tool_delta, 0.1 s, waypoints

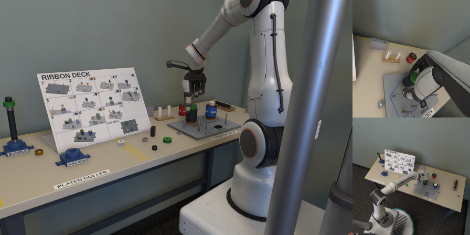R 71 342 1200, 1 100 1, 1 -1 100, 38, tips 21 25 176, 23 108 178, 8 61 106, -14 57 94, -30 56 84. Base. Camera 450, 2 32 95, 100 -5 0

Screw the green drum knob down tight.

R475509501500500500502t500500500i497505500m500500499r500500500l500500500 B500499500
